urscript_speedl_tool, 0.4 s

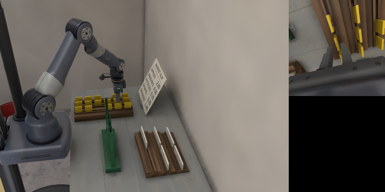R -132 1025 1504, 0 100 0, -18 0 98, 22. Base. Camera 1135, 1 55 83, 100 -2 0

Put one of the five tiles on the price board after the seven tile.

speedl(in_tool([0.000, -0.001, 0.060, 0.00, 0.00, 0.00]), a=5)
rq_move(205)
set_base([0.000, 0.000, 0.000])
